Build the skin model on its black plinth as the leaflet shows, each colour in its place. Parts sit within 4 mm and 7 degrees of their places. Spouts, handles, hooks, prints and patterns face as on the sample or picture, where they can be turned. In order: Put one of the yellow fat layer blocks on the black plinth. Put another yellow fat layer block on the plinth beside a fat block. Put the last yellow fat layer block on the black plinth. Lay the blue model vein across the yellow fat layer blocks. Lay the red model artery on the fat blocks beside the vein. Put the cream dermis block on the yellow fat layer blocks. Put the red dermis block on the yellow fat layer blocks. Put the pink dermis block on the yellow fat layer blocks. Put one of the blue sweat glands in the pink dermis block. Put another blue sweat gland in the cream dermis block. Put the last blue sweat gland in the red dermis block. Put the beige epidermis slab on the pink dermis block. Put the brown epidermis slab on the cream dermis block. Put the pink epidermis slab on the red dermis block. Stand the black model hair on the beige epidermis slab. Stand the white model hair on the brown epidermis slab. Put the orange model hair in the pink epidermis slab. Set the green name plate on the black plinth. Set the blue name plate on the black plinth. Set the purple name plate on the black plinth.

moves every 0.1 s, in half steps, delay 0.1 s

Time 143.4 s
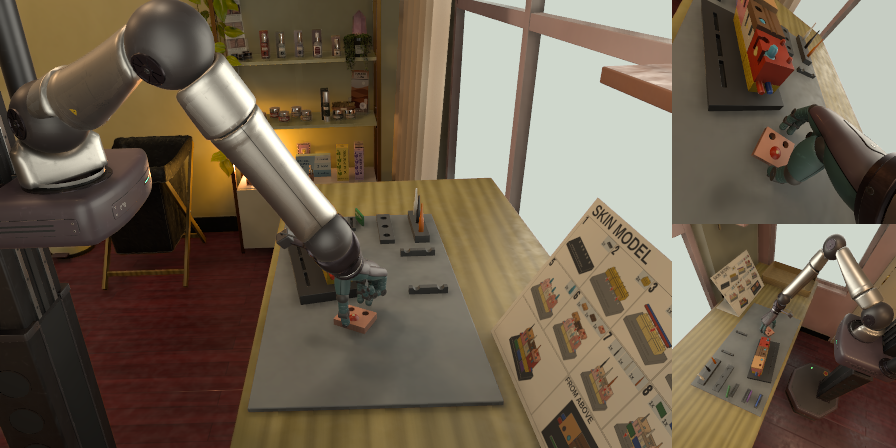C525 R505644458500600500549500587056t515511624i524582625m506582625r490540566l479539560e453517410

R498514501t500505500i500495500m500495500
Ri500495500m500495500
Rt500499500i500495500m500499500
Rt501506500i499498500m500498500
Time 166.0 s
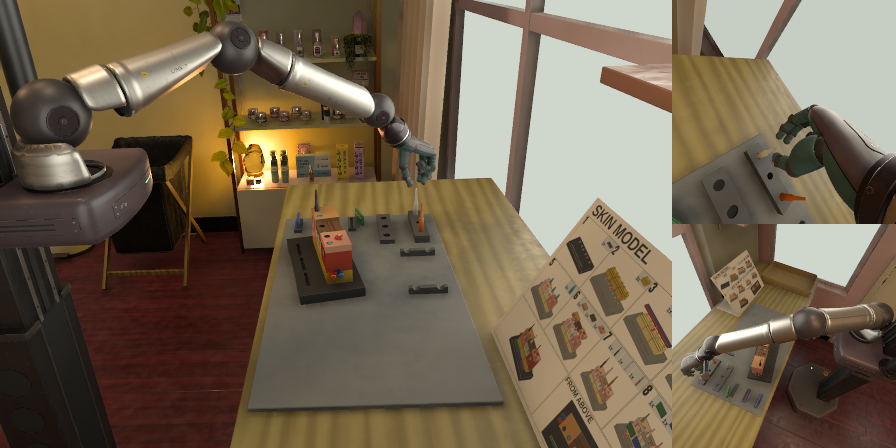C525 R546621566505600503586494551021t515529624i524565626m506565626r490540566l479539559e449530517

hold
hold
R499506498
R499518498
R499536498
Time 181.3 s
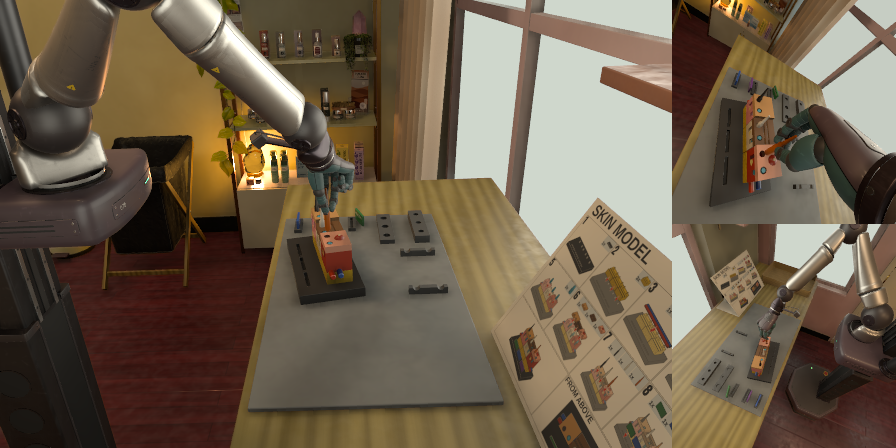C525 R492605495502600506532493594000t515538623i524556626m506551624r490543556l478542551e443495417

Rt501512496i497489496m500499500
hold
hold
hold
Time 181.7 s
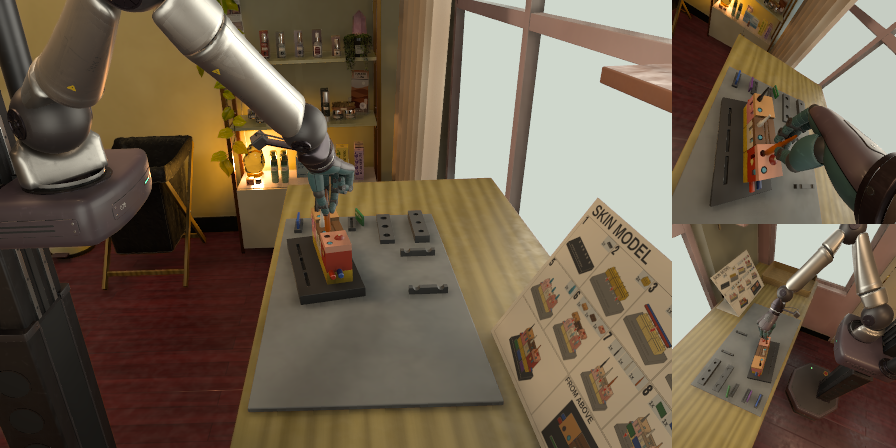C525 R492606494502600506532494594001t515539623i524557626m506551625r490543556l478542551e443495417

R498498501
hold
R499498502
hold
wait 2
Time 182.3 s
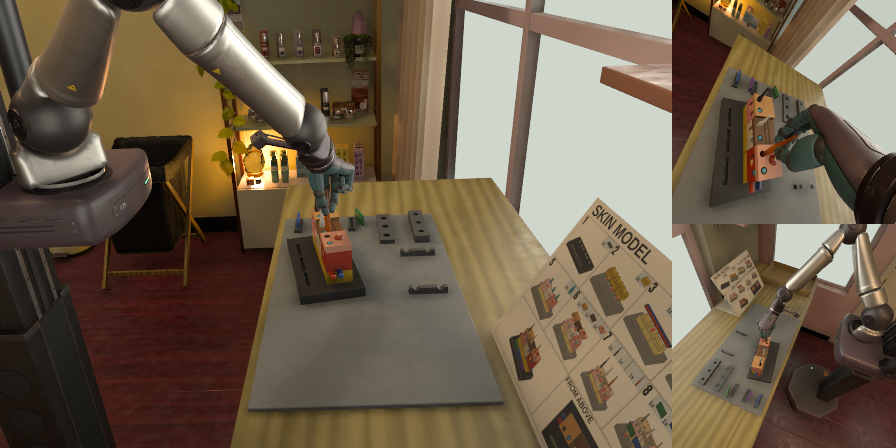C525 R492606495502600506532494594001t515539623i523557626m506551625r490543556l478542551e443495417

R498500499
R495504497504500499500
R495506495506500498500t500512496i498487495m500500501
R493508496510500497500
R494510493510500497500
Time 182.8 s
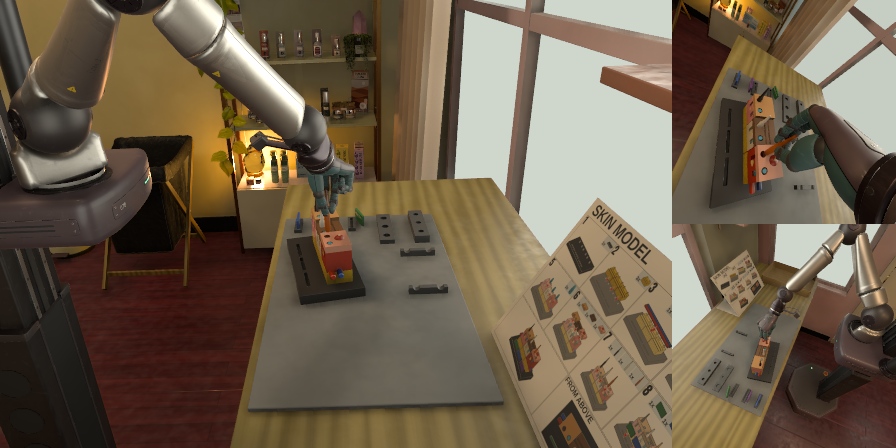C525 R492606495502600508532492594000t515539623i524557626m506552625r490543556l478542551e443497414

R495512495
R495512497i496487495m500498499
R496512501
R498512501
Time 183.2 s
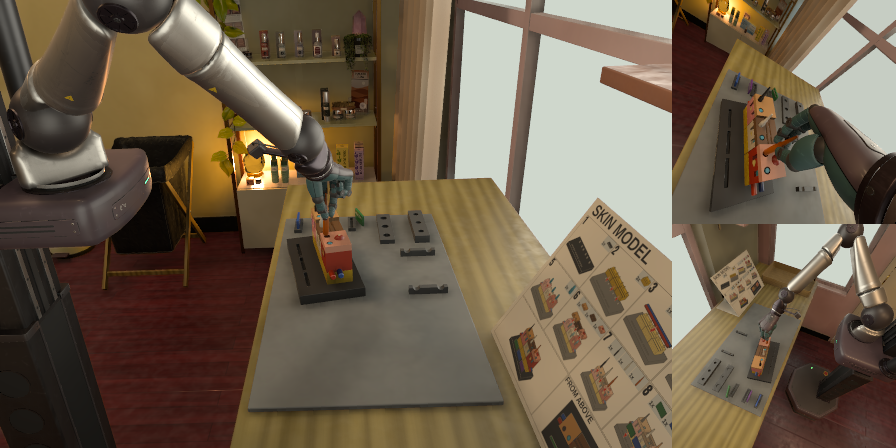C525 R491608494503599512532488594000t515539624i524556626m506552626r490543556l478542551e443501411

R498512501t502512496i498488495m500499499
R499512498
R498514499
R498514501
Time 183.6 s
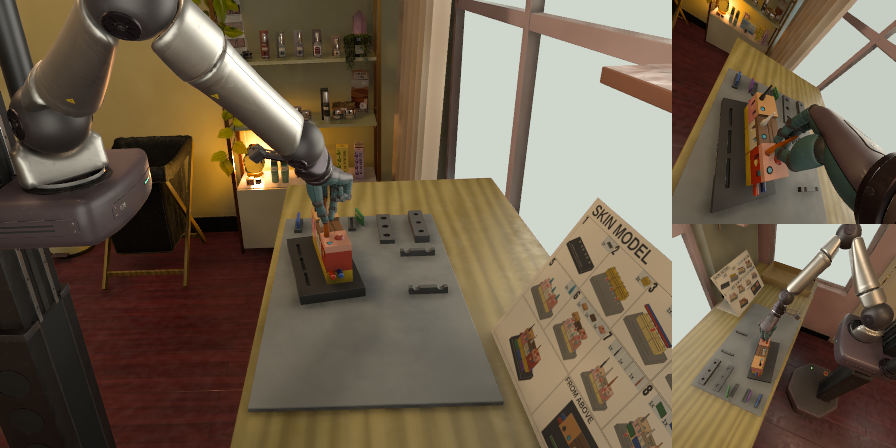C525 R492610494503599512532488594000t515538624i525555626m506552625r490543556l478542551e444503410

R498514501t501510497m500499500
R498512501t501508498i497491497m501500500
R498512499
R498512499i498494498m500497498
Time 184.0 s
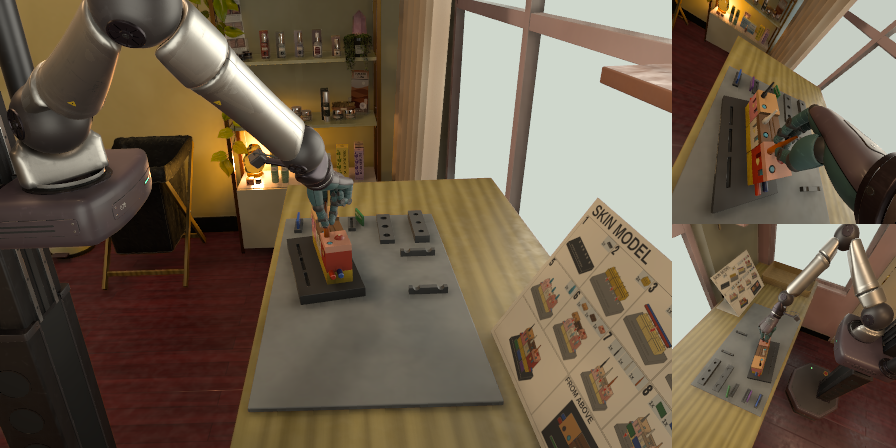C525 R492613494503599512532488594001t514538624i525556626m506552625r490543556l478542551e445505410

R498514501
R498514501
R498514501
R498514499t501509496
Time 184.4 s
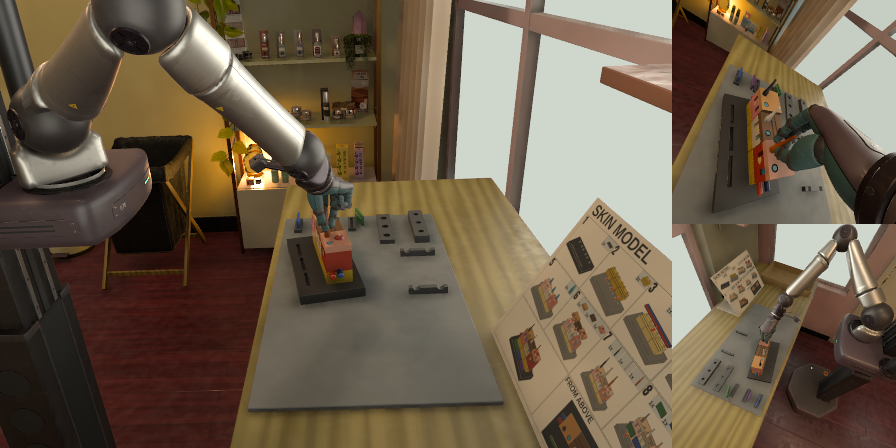C525 R492615494503599512532488594001t515538624i525556626m506552625r490543556l478542551e447507410

R498512499i498492497
R498512499
R498512501t501510497
R498512501
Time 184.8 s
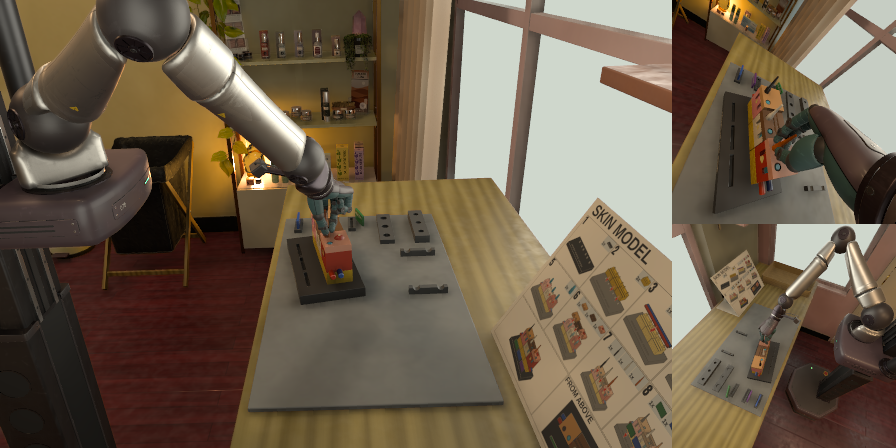C525 R492617494503599512532488594000t515538623i525556626m506551625r490543556l478542551e447508409

R498510501
Ri497492497m500497498
Rt501511496
Rt501512496i497491496m500496498
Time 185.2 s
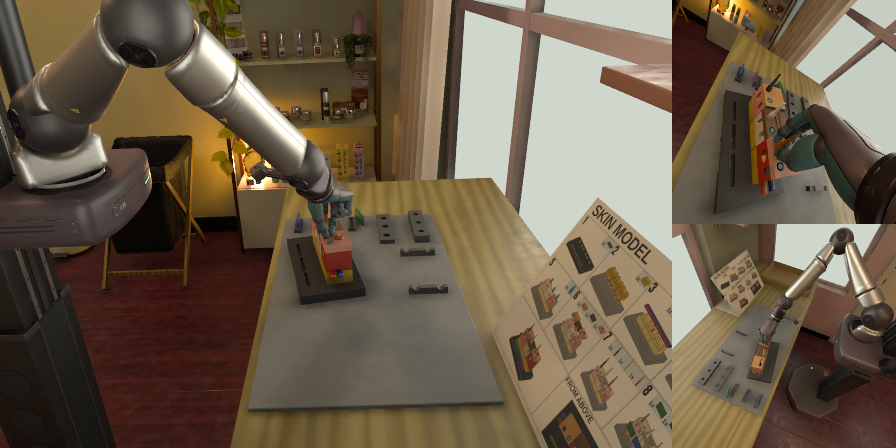C525 R491618494503599512532488594000t515539624i525556626m506551624r490543556l478542551e448509409

hold
Ri498490496
R498500501t500509497i498492497m500497499
Rt500503499i499497499m500499499
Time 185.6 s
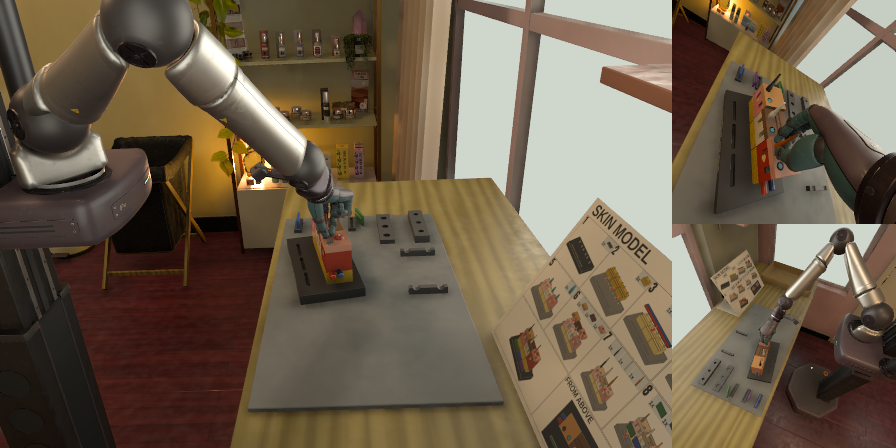C525 R491619494503599512532488594000t515539624i525557626m506551624r490543556l478542551e448509409

R498498501t500499500i499501500m500501500
Rt500497500i500503500m500504500
R498496501t500495500i500505500m500506500
R498488501t500488500i500509499m500513500r500498504l500499501
